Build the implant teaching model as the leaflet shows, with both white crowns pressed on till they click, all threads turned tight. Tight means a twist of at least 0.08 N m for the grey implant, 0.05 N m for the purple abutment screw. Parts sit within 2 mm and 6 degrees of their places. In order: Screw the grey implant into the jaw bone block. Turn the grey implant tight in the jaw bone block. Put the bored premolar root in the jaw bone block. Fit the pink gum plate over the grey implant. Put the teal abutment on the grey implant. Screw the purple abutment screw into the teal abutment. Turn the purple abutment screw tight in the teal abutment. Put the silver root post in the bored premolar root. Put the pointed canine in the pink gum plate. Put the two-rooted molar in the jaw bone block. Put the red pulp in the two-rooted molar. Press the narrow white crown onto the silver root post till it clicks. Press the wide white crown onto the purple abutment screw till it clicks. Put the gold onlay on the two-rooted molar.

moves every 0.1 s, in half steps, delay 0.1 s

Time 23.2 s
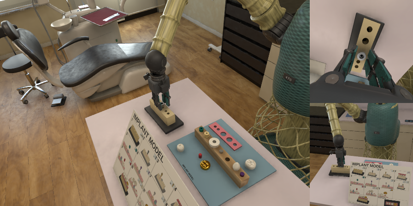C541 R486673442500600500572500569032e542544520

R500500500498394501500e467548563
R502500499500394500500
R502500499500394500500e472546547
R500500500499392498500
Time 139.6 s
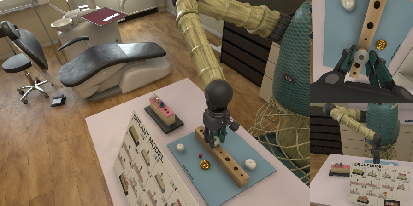C541 R536673385500600500411500455036e522574498

R500462500e506486508
R499458503e508482512
R493454508e506482517
R475462526500498500500e501488538
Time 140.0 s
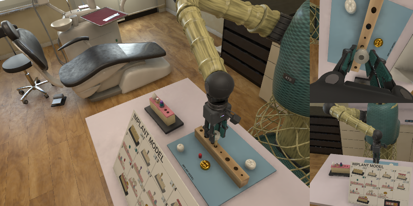C541 R536664385500600500411500455036e524571501

R454474547e497498557
R438484564500498500500e493508572
R432488574500496500500e494510579
R432492574e496512578
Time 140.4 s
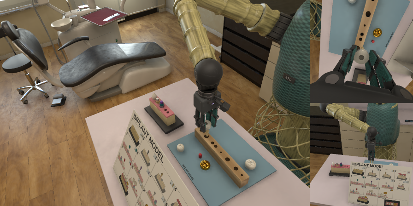C541 R525659397500600500411500454036e523572516

R432492574502498499500e499514574
R430492575503498501500e500514572
R429492573501496502500e502514571
R429492573e504514567
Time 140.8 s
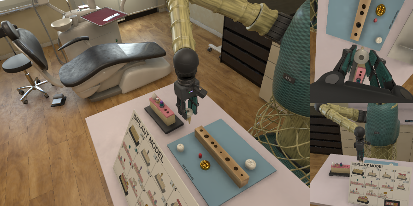C541 R509657413500600500412500452036e522575533

R431492572500498500500e507516564
R435492568502498499500e508514556
R446496558503498501500e504514545
R465508537501498502500e501512529
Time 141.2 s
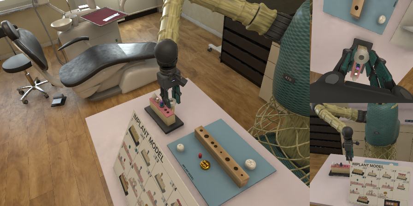C541 R494655429501600500413500450036e524579545

R486520516
R495516503
hold
R502498499
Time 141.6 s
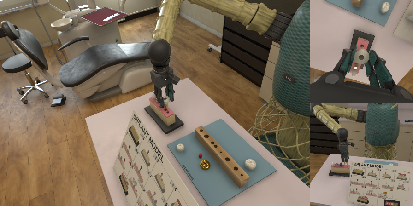C541 R491658433500600500414500449036e523580547

hold
R502502499
R502512499
R502524499
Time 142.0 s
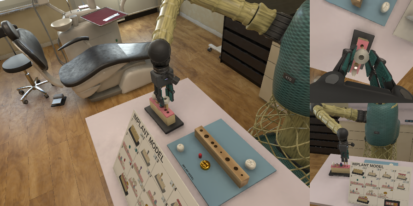C541 R491659433500600500414500449036e523580547

R502532499
R502534499
R502536499e493520499
R500536500
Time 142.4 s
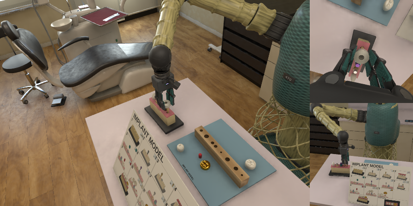C541 R491666433500600500414500449036e522583546

R500534500
R500526500
R502514499
hold
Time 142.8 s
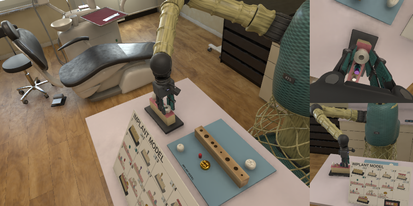C541 R491673433500600500414500449036e521585546

hold
R500504500500500500510
hold
hold
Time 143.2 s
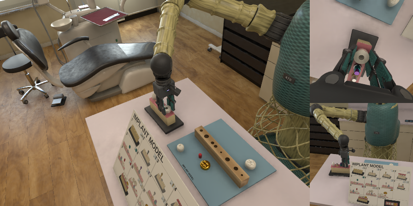C541 R491673433500600500414500449046e521585545

hold
R502496499
R502486499
R501478497
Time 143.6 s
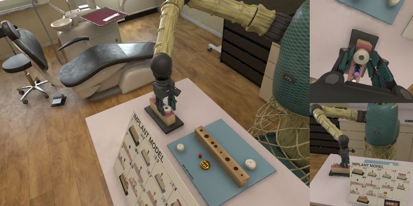C541 R491673433500600500414500449046e521585546

R499474498
R500476500e502498504
R502486499
hold
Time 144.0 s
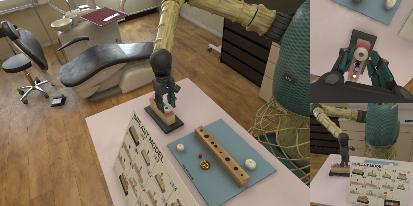C541 R491667433500600500414500449046e522584546

R500500500
hold
R502498499500500500482
R504490494498504501500
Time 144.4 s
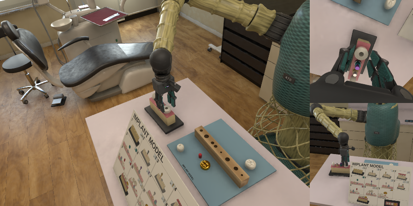C541 R491667433500600500414500449045e522584546

R506484486495508507500
R517486467487520518500
R528494448477532525500
R532498435470540526500e519446479
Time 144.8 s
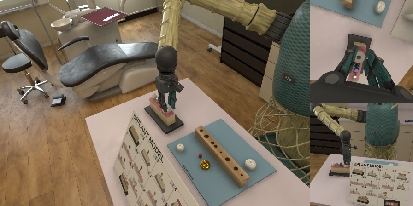C541 R494665426488599491408485464028e524579546

R534498429468542525500e533410455
R541496424468546520500e530416438
R550496411467554505500
R554500397465560493500
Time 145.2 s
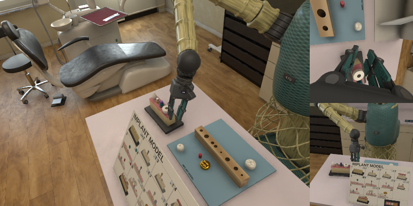C541 R503665409469592476405469504028e529564533

R559502388467564483500e496488406
R564502386468564476500e492502403
R557510398472556476500e493506410
R544522418479546479500e494510420
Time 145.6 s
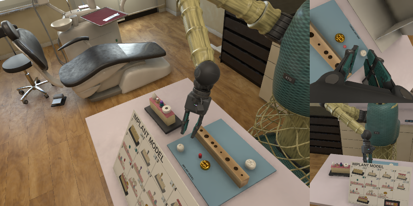C541 R516666385470591470415490552028e528562511

R532554446486532485500e489526436
R516578470492516493500e483536453
R505572488496506497500e483534470
R502546499
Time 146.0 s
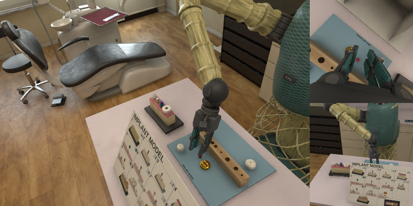C541 R520679377472591468425500566028e525568500

R503522501
R503506501
hold
hold
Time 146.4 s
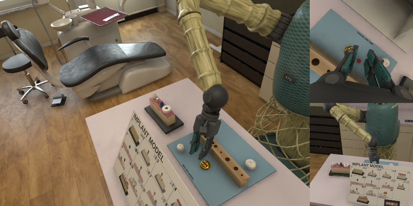C541 R520682377472591468425500566028e524570499

R501508502
R501518502
R501524502
R500522500
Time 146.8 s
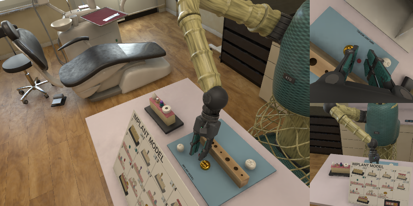C541 R520686378472591468424500566028e524571498

R500514500
hold
hold
R502498499500500500481
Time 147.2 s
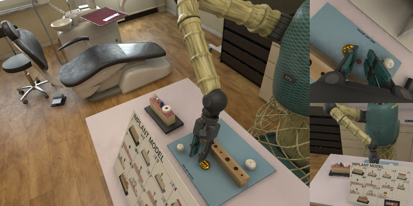C541 R520688378472591468425500566028e524572497

hold
hold
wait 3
R500500500500500500490
hold
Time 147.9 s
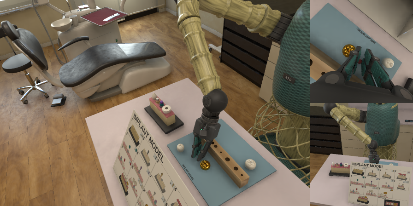C541 R521687377472591468425500566013e524572497

hold
hold
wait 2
R499484503
R495468509500502500500e504488521
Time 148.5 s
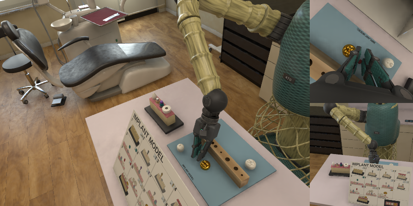C541 R520687378472591468425500566012e524571498

R482458531500506500500e504484545
R468454556500512500500e506478566
R456456573501514497500e509478581
R453462581501516497500e510482584
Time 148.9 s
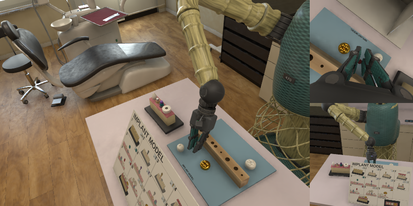C541 R515678387470590470429500570012e525567512

R450464583502516499500e512484583
R450464585503516501500e514486582
R450462585503516501500e516488581
R450464585500516500500e519490580
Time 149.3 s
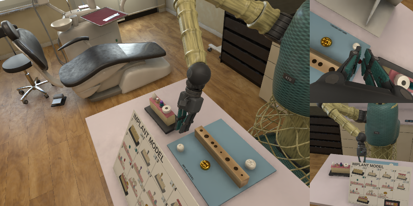C541 R504670405467591474438500578012e528564531

R450464583500518500500e521494579
R451464582501518502500e521498574
R457468575501514502500e521498565
R463476561501512502500e517500552
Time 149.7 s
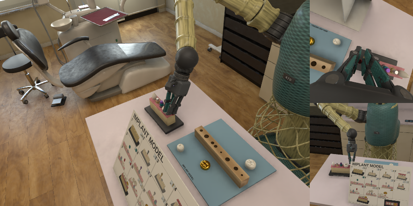C541 R493662424464591478448501585012e533563548

R477498538
R487514518502504499500
R496512504
R500502500
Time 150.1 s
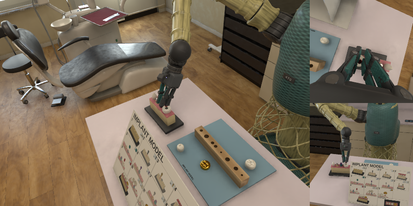C541 R489662431463591480452500588012e534564552

hold
hold
R502508499
R502516499
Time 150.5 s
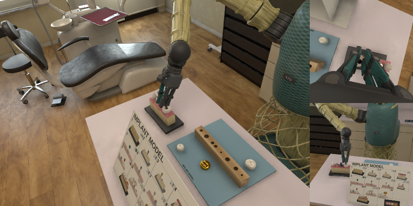C541 R489662431463591480452500588012e534564552

R502518499
R502516499
R500510500
hold
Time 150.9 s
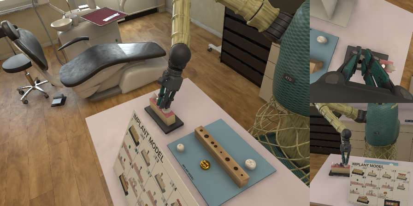C541 R489666431463591480452500588012e533565551

hold
R502508499
R502514499
hold
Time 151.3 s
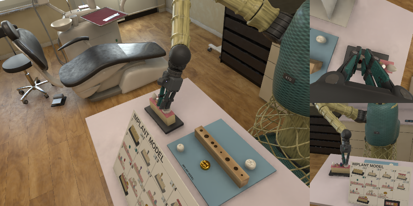C541 R489667431463591480452500588012e532566551

R500502500
hold
hold
R500502500500500500511
hold
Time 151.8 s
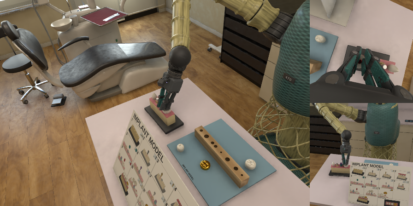C541 R489667431463591480452500588012e532566551

hold
hold
R499498498
R500490500
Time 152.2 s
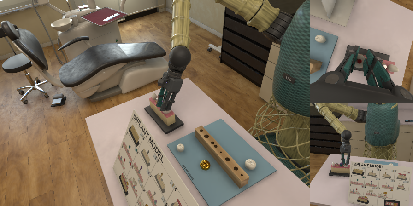C541 R489667431463591480452500588023e532566551

R502482499e504498507
R502476499e505496506
R500482500e504496504
hold
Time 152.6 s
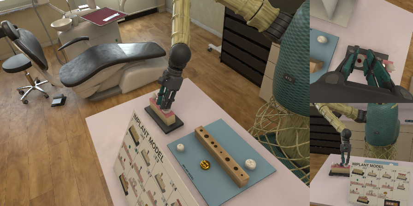C541 R489663432463591480452500588023e533565552

hold
hold
R502490490498502501521
R506482477
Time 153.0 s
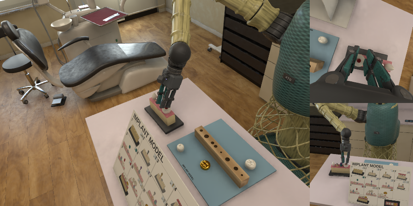C541 R489662431463591479453501588027e533564552

R517486449495504498500
R526496418491508495500e483494435
R533500395489510492500e479496412
R536502384494510487500e480496396
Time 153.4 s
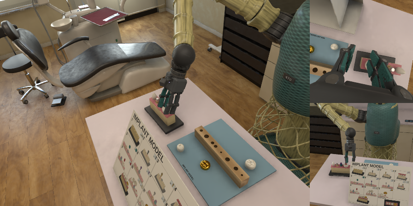C541 R494661414465591476458507590044e531562538

R534500394509512473500e477508382
R533504408524512459500e472526376
R526522427528508457500
R521546447525506461500
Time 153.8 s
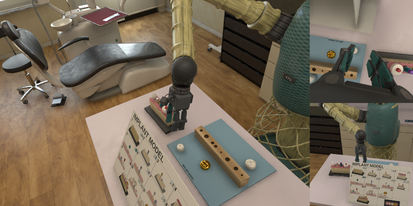C541 R501663394488599492467504594044e525566511

R513574471517504476500e474556430
R505590488508500489500e476554461
R502576499e484538481
R501548502e492520493
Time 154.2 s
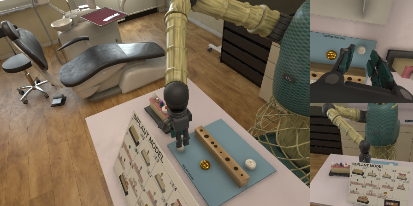C541 R503680390500600501469500595044e521577500

R502520499
hold
hold
hold
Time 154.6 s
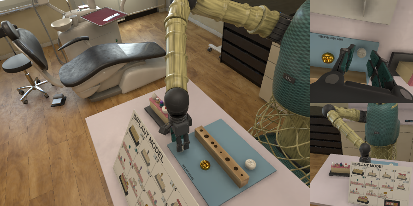C541 R503682390500600500468500595044e520578499

R501508502500498500500
R501516502500496500500
R501526502500496500500
R500532500
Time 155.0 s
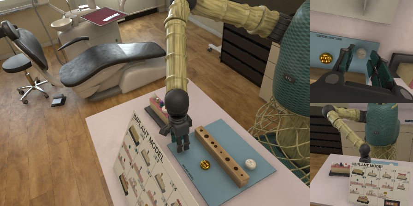C541 R503686390500600500466500594044e520580499

R502530499e494516496
R502520499e494514501
R500510500
hold
